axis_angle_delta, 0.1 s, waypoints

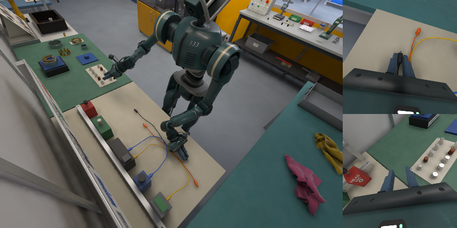R 447 -374 142, 63 -53 -57, -65 -76 -1, 30. L 376 363 27, -4 79 -62, 100 4 0, 15. Base. Camera 727 505 855, -47 -40 -79, -74 67 10

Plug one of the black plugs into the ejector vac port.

right position: 0.0 0.0 0.0
left position: 0.4 -1.2 1.9; rotation: 0.14 0.15 0.98 1.7; gripper: 0.0
base: 0.0 0.0 0.0
